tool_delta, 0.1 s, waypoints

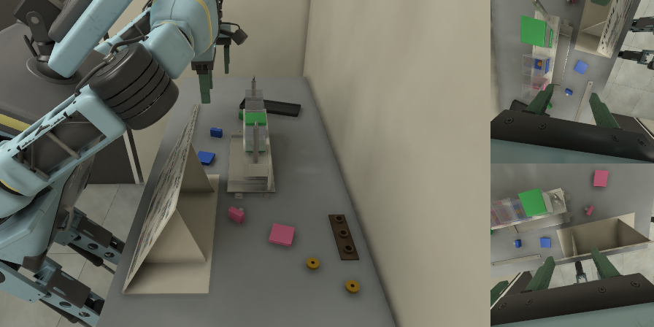R -94 354 758, 0 100 0, 1 0 -100, 69. L -94 367 930, 0 100 -1, -100 0 -1, 68. Base. Camera 690, 0 60 80, 100 0 0

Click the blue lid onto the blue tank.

R498514493494492521500 L500512538 B500500500
